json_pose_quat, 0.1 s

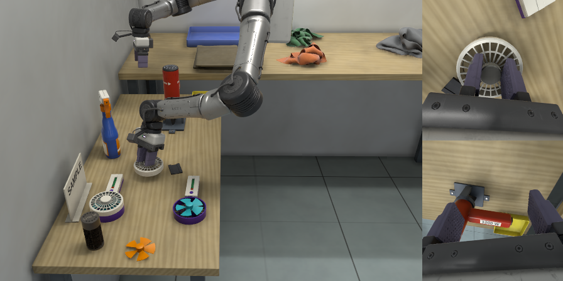R 504 50 242, 6 11 -99, 39 -92 -7, 94. L 386 505 62, 18 28 -94, 84 -54 0, 29. Base. Camera 33 1632 830, 10 -85 -51, -99 -11 -1
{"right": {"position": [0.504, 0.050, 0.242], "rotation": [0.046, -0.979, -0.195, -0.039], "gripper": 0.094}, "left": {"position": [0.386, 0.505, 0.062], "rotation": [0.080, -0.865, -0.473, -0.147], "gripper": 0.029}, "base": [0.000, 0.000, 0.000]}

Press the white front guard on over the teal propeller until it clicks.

{"right": {"position": [0.504, 0.051, 0.242]}, "left": {"position": [0.366, 0.528, 0.091], "rotation": [0.082, -0.859, -0.484, -0.146], "gripper": 0.000}}
